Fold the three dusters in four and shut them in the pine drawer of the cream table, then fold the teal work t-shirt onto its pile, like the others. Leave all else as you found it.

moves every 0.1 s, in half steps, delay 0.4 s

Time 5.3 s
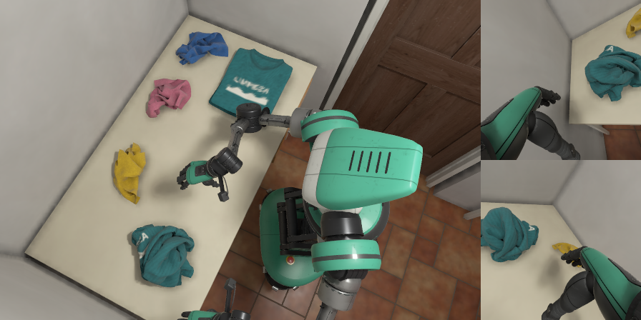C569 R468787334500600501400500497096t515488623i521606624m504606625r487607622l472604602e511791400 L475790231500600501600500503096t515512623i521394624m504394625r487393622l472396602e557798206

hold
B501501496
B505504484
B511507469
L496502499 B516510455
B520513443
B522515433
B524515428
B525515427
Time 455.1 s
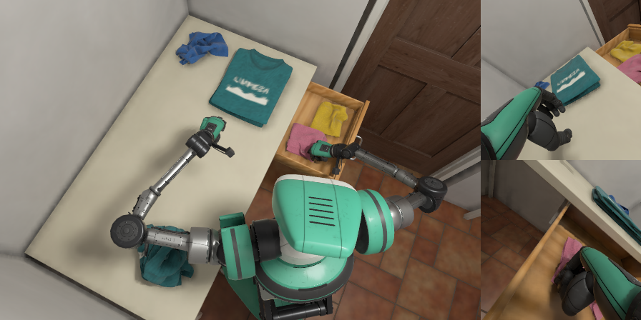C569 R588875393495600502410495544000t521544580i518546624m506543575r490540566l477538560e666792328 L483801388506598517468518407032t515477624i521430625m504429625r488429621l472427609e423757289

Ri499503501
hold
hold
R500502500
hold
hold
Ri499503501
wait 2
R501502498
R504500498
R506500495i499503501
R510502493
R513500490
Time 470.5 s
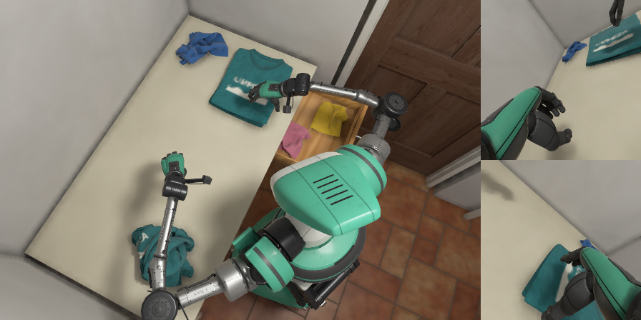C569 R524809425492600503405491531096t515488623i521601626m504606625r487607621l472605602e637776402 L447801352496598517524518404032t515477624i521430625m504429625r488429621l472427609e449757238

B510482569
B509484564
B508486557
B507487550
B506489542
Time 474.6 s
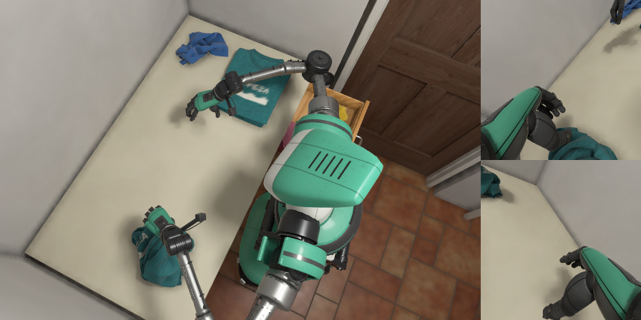C569 R468809413492600499401492487085t516498624i521597627m504600625r487600622l472600604e575775446 L437801307488598513568518428032t515477624i521430625m504429625r488429621l472427609e498757208

R513502590500540497500t500502500i500494500m500495500r500495500l500487501
R514502588500538497500t500502500i500495500m500496500r500495500l500496500
R514504588501538498500t501507499i500496500m500499500l500497500
R513504587501540498500t500499500i500498500m500499500r500498500
R513504587501540498500t500506500i500496500m500498500
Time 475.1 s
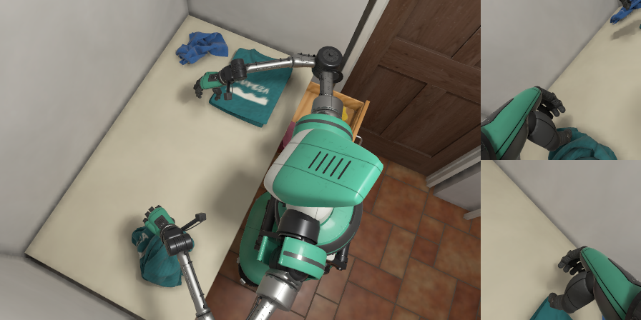C569 R471809434493600501402493517051t515516624i521582625m504581625r487582622l473588609e583769446 L437801307488598513568518428032t515477624i521430625m504429625r488429621l472427609e498757208

R512504584501538498500t500498500i501500500m500499500
R512506581500538497500t500499500i500501500
R512508581500538497500
R512510581498538499500
R510514580498540499500
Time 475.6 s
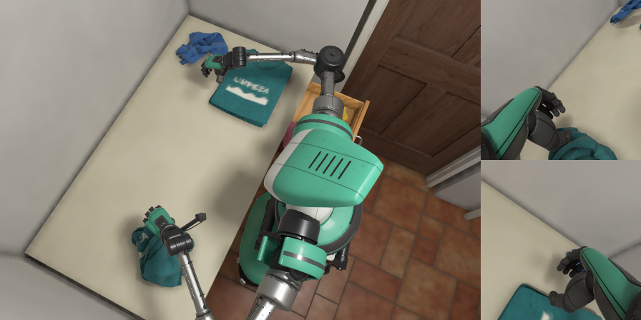C569 R475810458495600502414495551042t515519624i521575625m504576625r488576622l473578609e584769446 L437801307488598513568518428032t515477624i521430625m504429625r488429621l472427609e498757208

R511516578498540499500
R511518578500538497500
R511518578500538497500e460516500
R510520577498538499500
R510520577498538499500
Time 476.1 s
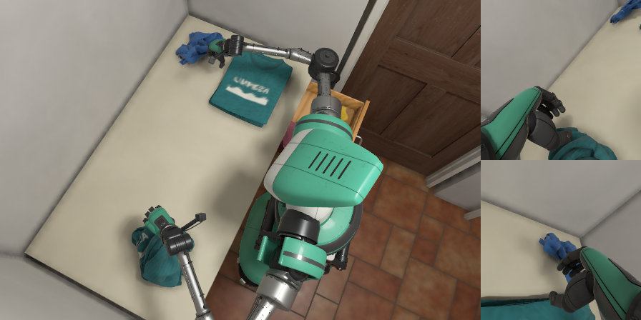C569 R479813482497600501440498580041t515519624i521575625m504575625r488576622l473578609e579773446 L437801307488598513568518428032t515477624i521430625m504429625r488429621l472427609e498757208

R509524574498538499500
R510524570500538497500
R508520556500532497500
R506514539501522498500
R502506521501512498500
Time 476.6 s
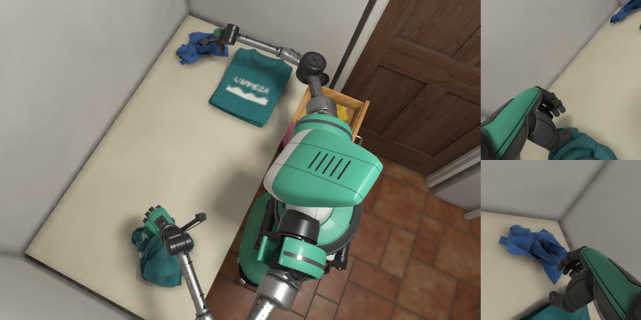C569 R482818503499600499472501596041t515519624i521575625m504575625r488576622l473578609e568778446 L437801307488598513568518428032t515477624i521430625m504429625r488429621l472427609e498757208

hold
hold
hold
R500500500
hold
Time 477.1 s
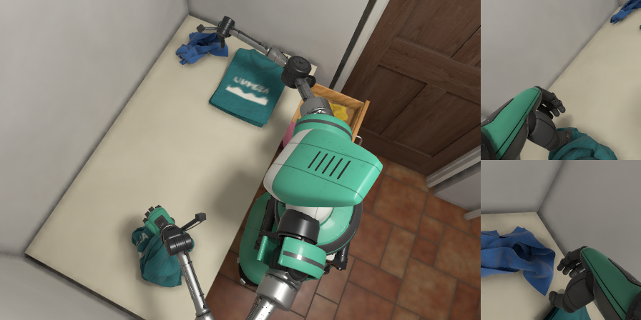C569 R484823516500600497496503600041t515519624i521575625m504575625r488576622l473578609e555781443 L437801307488598513568518428032t515477624i521430625m504429625r488429621l472427609e498757208

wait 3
R501508506t500502500i500499500r500498500l500499500
R500518513500502500500t500509499i500496500m500498500
R504530518t500502500i500499500m500499500r500499500l500499500
R504538521500504503500t501509499i500495500m500497500
R504544518t500496501i500501500m500500501
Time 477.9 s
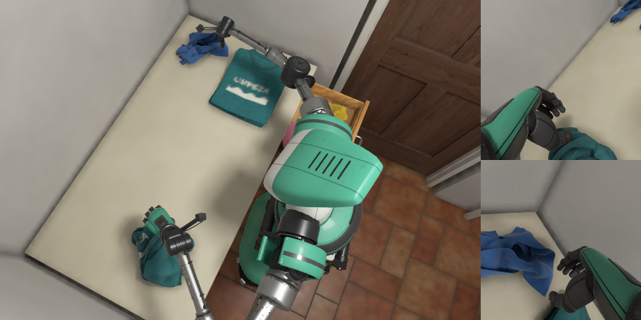C569 R484823516501600497497503600041t515519624i521575625m504575625r488576622l473578609e555781443 L437801307488598513568518428032t515477624i521430625m504429625r488429621l472427609e498757208

R503546512502504501500m500501500
R504548508
R502546504
R500536503
R500528500
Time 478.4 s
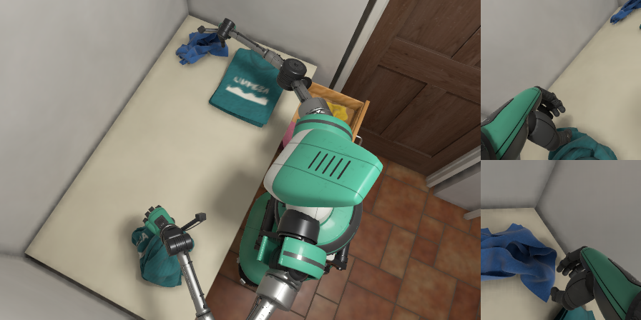C569 R484832520499600497499503600031t516526624i521571625m504573625r488574622l472577609e551783442 L437801307488598513568518428032t515477624i521430625m504429625r488429621l472427609e498757208

hold
R502504501
hold
hold
hold
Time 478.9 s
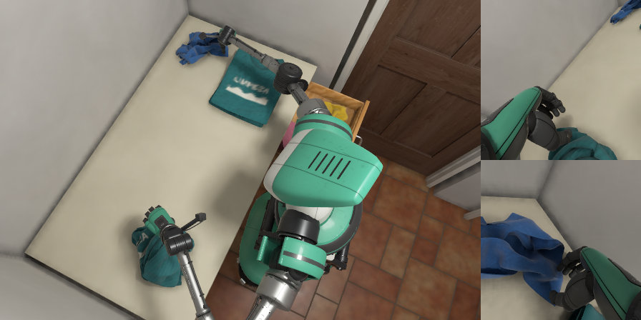C569 R484842521499600497500503600039t515520625i521574625m504574625r488574622l472577609e548786440 L437801307488598513568518428032t515477624i521430625m504429625r488429621l472427609e498757208

hold
R501500498
R501502498
R500502500
R500502500
R500502500
hold
